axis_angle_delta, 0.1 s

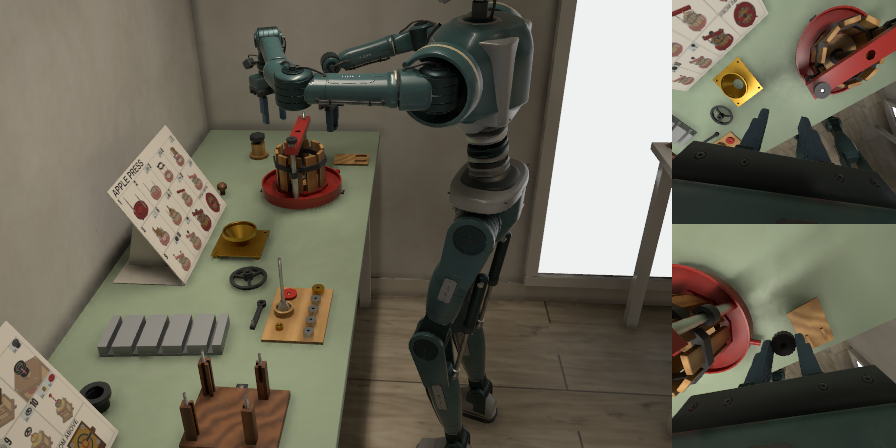R 561 -250 148, 1 0 -100, 8 -100 0, 31. L 537 131 321, 0 1 -100, -47 -88 -1, 42. Base. Camera -395 1560 973, 40 -76 -51, -89 -45 -4

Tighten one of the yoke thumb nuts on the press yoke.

right position: 0.7 1.5 2.8; rotation: 0.00 0.00 1.00 15.0; gripper: 0.0
left position: -0.1 -5.1 -1.3; rotation: 0.00 -0.04 1.00 13.0
base: 0.0 0.0 0.0
